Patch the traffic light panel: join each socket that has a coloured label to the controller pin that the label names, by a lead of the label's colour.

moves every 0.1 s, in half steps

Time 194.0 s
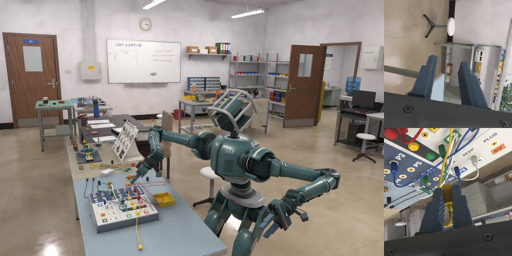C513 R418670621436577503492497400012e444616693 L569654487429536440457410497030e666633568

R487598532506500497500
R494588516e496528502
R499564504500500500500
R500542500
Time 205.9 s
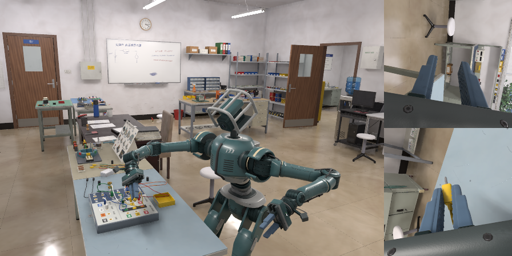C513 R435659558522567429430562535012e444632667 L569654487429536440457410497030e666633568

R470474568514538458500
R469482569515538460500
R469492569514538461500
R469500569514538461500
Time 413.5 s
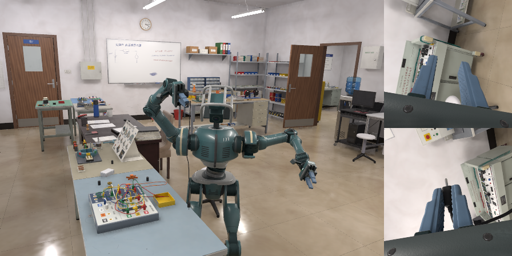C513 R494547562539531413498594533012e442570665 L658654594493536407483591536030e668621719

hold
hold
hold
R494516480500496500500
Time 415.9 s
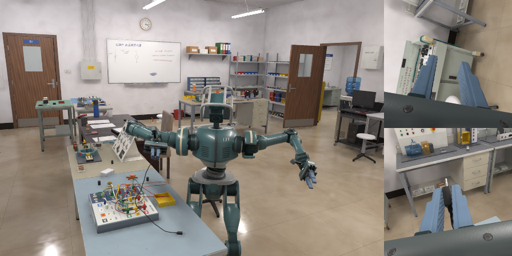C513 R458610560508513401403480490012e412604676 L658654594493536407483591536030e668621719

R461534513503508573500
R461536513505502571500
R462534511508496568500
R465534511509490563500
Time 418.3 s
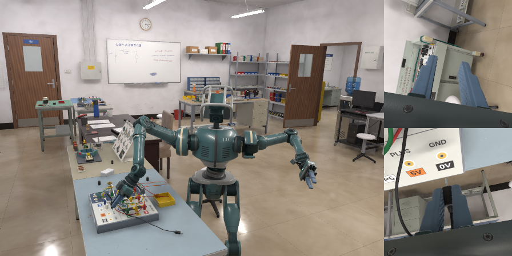C513 R401684579443577473543500410012e429592653 L658654594493536407483591537030e668621719

R494564503e470558494
R500534500e482534499
hold
hold
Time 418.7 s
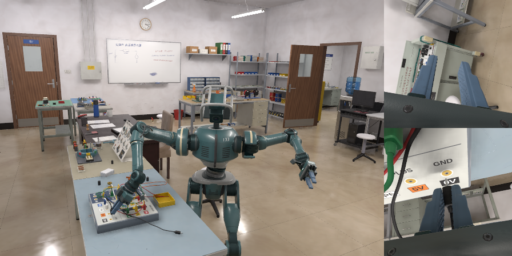C513 R401691579443577472544500410012e425600652 L658654594493536407483591536030e668621719

R501500499
hold
hold
hold
R499506499
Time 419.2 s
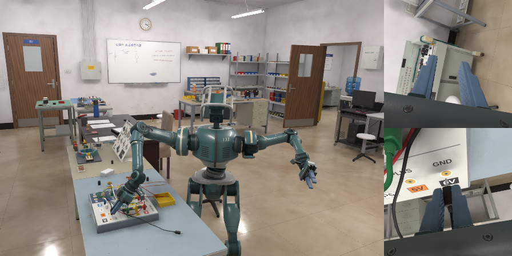C513 R401691579443577472544500410012e425600652 L658654594493536407483591536030e668621719

R497510497
R497510497
R499508499
R500508500
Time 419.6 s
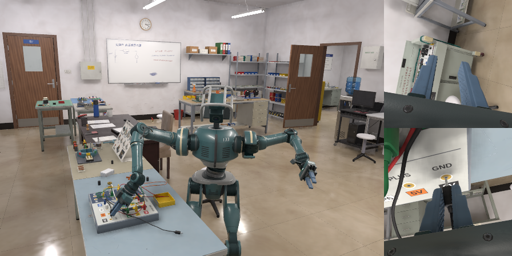C513 R401693579443577472544500410012e425602651 L658654594493536407483591536030e668621719

R500510500
R500510500
R500510500
R500512500
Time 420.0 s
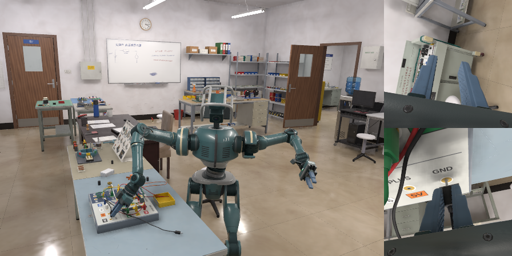C513 R401694579442576472543500410012e426602650 L659654594493536407483591536030e668621719

hold
hold
R500518500
R500524500
R500530500
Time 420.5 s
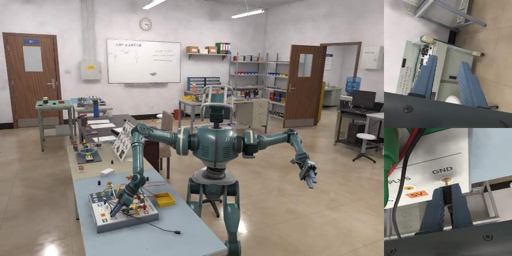C513 R401694579441576472543500410012e426602649 L659654594493536407482592536030e668621719

R499536501
R499542501
R499546501
R497548503
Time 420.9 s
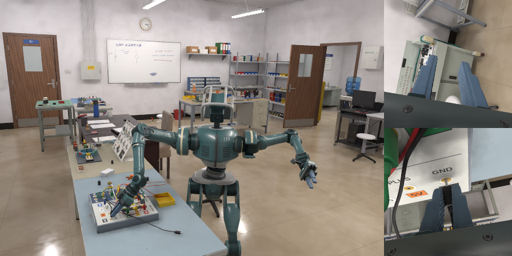C513 R401694579439574471543500410012e427603648 L659654595493535407482592536030e668621719

hold
hold
R499528501
R500512500
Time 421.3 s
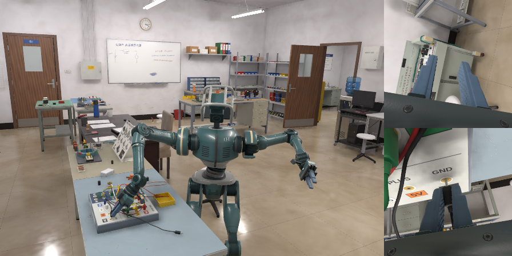C513 R401694579441575471543500410012e426603649 L659654594493536407482592536030e668621719

R500508500
hold
hold
hold
R500512500
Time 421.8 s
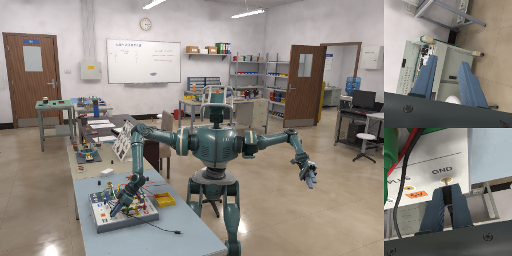C513 R401694579442576472543500410012e426602650 L658654594493536407483591536030e668621719

R500518500
R501522501
R500528503
R499534504
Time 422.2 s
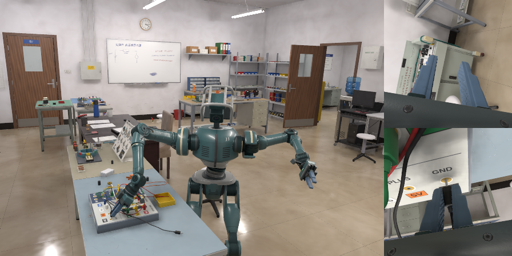C513 R401694579441575471543500410012e426602649 L659654594493536407482592536030e668621719

R500538506
R499544507
R499548507
R497550509
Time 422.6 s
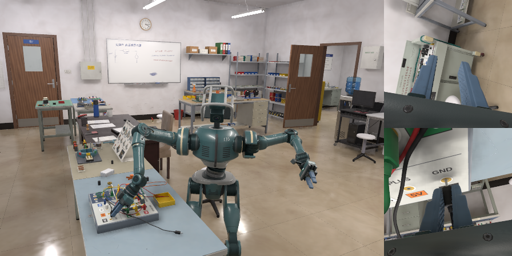C513 R401694579440574470543499410012e426603649 L659654594493535407482592536030e668621719

hold
hold
R499552510
hold
R498552511
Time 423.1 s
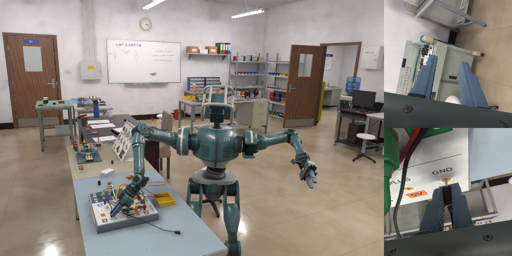C513 R401694579439573470543499410012e426603649 L659654594493535407482592536030e668621719

hold
hold
R499528504
R500508500508500488510
R500504500505500491506
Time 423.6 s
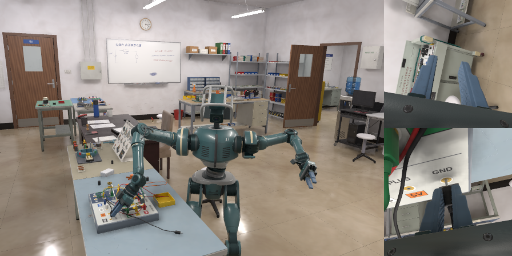C513 R401694579441576471543499410012e426602650 L658654594493536407483591536030e668621718

hold
R501498499
R499496499
R494490497
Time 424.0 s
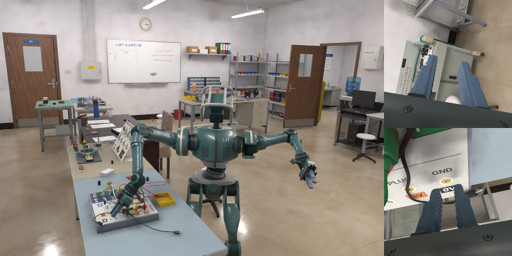C513 R401694578443577472544500410018e426602650 L658654594493536407483591537030e668621719

R488480495
R487474493
R488474495
R491484497
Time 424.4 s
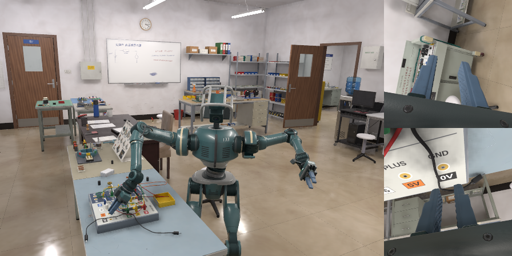C513 R399689577443577472544499410018e425600652 L658654594493536407483591536030e668621719

hold
hold
R501502499500500500482
hold
